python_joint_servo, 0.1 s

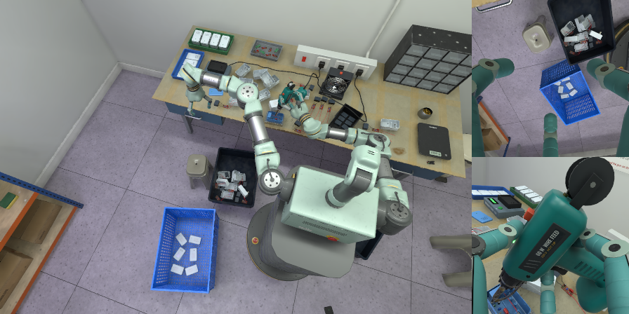R joints 74 0 -96 90 -3 -55 -148, 587 254 241, 72 69 -6, 67 -71 -22, 56, tips 0 -41 148, 20 18 147, -37 16 146. L joints 102 26 90 62 -66 -110 55, 392 685 235, 0 0 -100, 29 -96 0, 88, tips 0 52 147, 45 -26 147, -45 -26 147. Torso joints 356. Base. Camera -267 236 1275, 39 15 -91, 31 -95 -2
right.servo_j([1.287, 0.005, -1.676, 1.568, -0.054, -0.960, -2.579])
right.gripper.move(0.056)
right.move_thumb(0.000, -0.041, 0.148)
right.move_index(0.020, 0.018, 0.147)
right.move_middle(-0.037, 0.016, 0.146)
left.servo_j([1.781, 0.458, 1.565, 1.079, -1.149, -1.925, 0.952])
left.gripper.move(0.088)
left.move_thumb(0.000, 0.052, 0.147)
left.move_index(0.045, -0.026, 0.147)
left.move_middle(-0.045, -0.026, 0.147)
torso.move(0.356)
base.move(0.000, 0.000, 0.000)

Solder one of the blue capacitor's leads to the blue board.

right.servo_j([1.269, 0.002, -1.688, 1.552, -0.077, -0.953, -2.575])
right.gripper.move(0.041)
right.move_thumb(0.000, -0.028, 0.146)
right.move_index(0.007, 0.001, 0.140)
right.move_middle(-0.028, 0.014, 0.144)
left.gripper.move(0.089)
